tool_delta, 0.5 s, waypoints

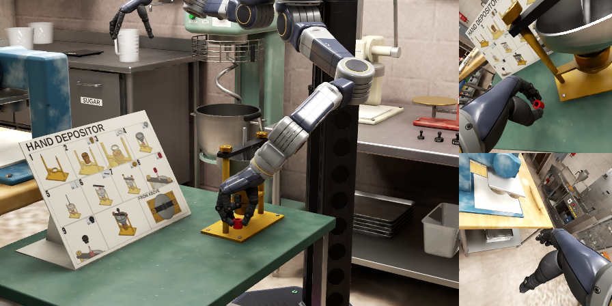R -311 222 2275, 0 100 0, -97 0 -25, 96, tips 15 -12 123, 21 106 124, 4 106 125, -13 107 122, -28 104 102. L 22 563 1505, 0 100 0, 96 0 -28, 14, tips 15 -32 124, 24 -62 125, 6 -61 125, -10 -41 57, -22 -41 51. Base. Camera 1419, 0 26 97, 100 0 0

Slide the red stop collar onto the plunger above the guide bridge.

R499500500500500500500t500500500 L519494380500501519487t501489497i499506498m500505498r500498499l500500500 B500500500
